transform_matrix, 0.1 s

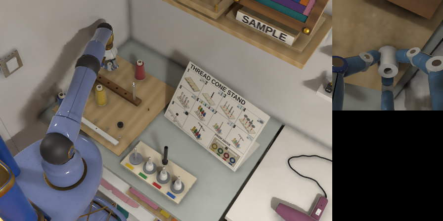R 651 307 34, 7 4 -100, 14 99 5, 24, tips 0 -20 146, 18 10 146, -17 10 146. Base. Camera -275 -647 1439, 50 32 -80, 59 -81 4
matrix: -0.987 0.144 0.075 0.651 0.147 0.988 0.036 0.307 -0.069 0.047 -0.997 0.034; gripper: 0.024; thumb: 0.000 -0.020 0.146; index: 0.018 0.010 0.146; middle: -0.017 0.010 0.146
base: 0.000 0.000 0.000

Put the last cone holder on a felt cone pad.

matrix: -0.987 0.144 0.075 0.649 0.147 0.988 0.036 0.304 -0.069 0.047 -0.997 0.045; gripper: 0.010; thumb: 0.000 -0.011 0.142; index: 0.006 0.003 0.140; middle: -0.004 0.002 0.140
